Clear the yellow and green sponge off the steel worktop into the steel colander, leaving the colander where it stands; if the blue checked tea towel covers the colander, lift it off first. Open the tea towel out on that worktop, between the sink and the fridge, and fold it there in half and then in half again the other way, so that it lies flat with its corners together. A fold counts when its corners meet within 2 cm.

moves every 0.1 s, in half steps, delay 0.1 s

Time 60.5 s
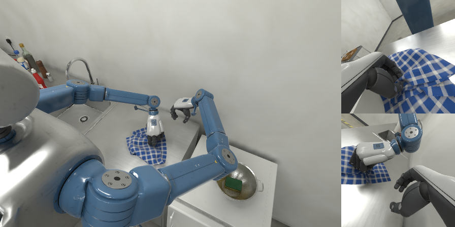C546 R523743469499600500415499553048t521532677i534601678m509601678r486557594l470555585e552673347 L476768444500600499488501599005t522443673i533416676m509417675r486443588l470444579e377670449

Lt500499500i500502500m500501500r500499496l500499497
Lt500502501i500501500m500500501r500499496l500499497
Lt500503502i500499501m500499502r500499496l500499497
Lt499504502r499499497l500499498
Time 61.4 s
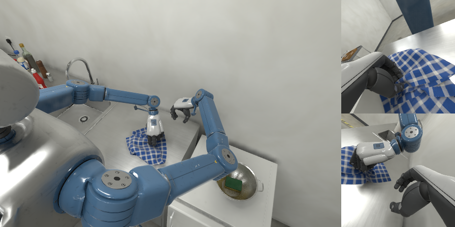C546 R523743469499600500415499553048t521532677i534601678m509601678r486557594l470555585e552673347 L476768444500600499488501599011t522448676i533415677m508416677r486442585l469443577e377670449

L496466498t500513501i501490501m500489501r500499504l500501502
L496448500t500516500i501487500m500486500r500499505l500501502e499474512
L490442504500498500500t500512500i500490500m500490500r500500503l500500502e493470516
L479444513498492500500r500500503l500500502e475476515
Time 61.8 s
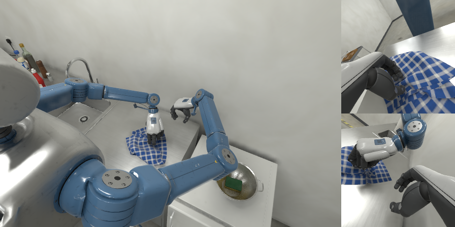C546 R523743469499600500415499553048t521532677i534601678m509601678r486557594l470555585e552673347 L476762444500600499488501599032t522459677i534406678m509406678r486441589l469444580e375667451

L461452520496484498500r500501502l500500502e453484516
L440458537494474498500t500501500l501500502
L420462548494468496500r500501501l501500502
L410466552494464496500r500501501
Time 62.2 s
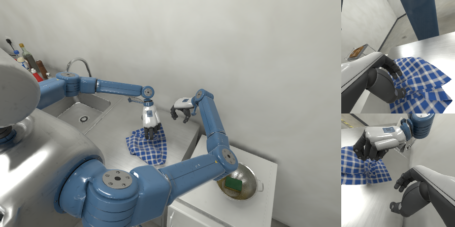C546 R523743469499600500415499553048t521532677i534601678m509601678r486557594l470555585e552673347 L469751448501600498477503597043t521466677i534401678m509401678r486442592l469444582e363662456

R494498500t500499500i500501500m500501500 L410466552492464496500r500501501l500501502e390486503
R482500503500494500500 L412466552492464496500e396482499
R466502508500486500500 L412466554494464496500e400484493
R445506517500478500500 L412466554494464496500l501500500e401486485
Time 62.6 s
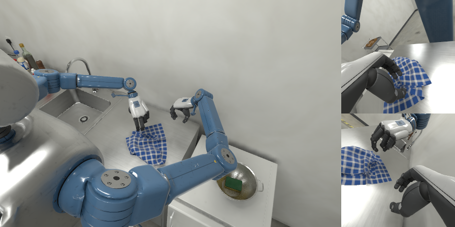C546 R522744469499600500414499551049t521532677i534602678m509602678r486557594l470555585e551674348 L450744460505600494452508587043t521466677i534401678m509401678r486443594l469444584e337658456

R431508521500472498500 L412466552494464496500e407484482
R421510524500468498500 L412468552494464496500e409482478
R419512524500466498500 L414468550494466496500e417482476
R417518518500466500500 L420468546494468496500e429482477
